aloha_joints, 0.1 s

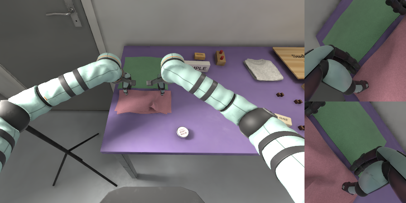R joints 61 25 -45 87 65 -102 82, 568 -41 35, -13 0 -99, 98 13 -13, 25, tips 13 21 105, 18 58 105, 4 58 105. L joints 64 42 -54 93 72 -89 78, 570 112 35, -13 -1 -99, -98 15 13, 25, tips 13 -20 105, 18 -58 105, 4 -58 105. Torso joints 223. Base. Head 0 45. Camera 152 0 517, 59 0 -81, 0 -100 0
[1.116, 0.724, -0.940, 1.628, 1.258, -1.554, 1.361, 0.31, 0.013, -0.020, 0.105, 0.018, -0.058, 0.105, 0.004, -0.058, 0.105, 1.073, 0.433, -0.784, 1.524, 1.135, -1.786, 1.424, 0.31, 0.013, 0.021, 0.105, 0.018, 0.058, 0.105, 0.004, 0.058, 0.105, 0.223, 0.000, 0.000, 0.000, 0.000, 0.786]

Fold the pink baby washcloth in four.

[1.122, 0.728, -0.941, 1.638, 1.258, -1.569, 1.371, 0.31, 0.013, -0.020, 0.105, 0.017, -0.059, 0.105, 0.004, -0.058, 0.105, 1.079, 0.436, -0.780, 1.534, 1.148, -1.805, 1.435, 0.31, 0.013, 0.020, 0.105, 0.018, 0.059, 0.105, 0.004, 0.058, 0.105, 0.223, 0.000, 0.000, 0.000, 0.001, 0.785]
